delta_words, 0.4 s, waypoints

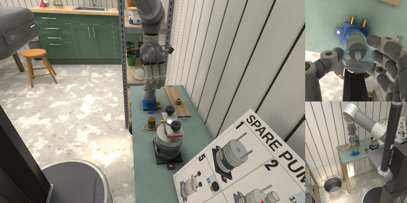R 10 353 630, 3 100 -7, 34 -7 -94, 51, tips 0 -35 176, 30 27 177, 0 39 179, -30 27 176. Base. Camera 481, 3 59 81, 100 -6 0

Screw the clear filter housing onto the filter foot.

R right 4 down 2 cw 49 close 16t500509498i500500500m500484497r500500500 B500500500
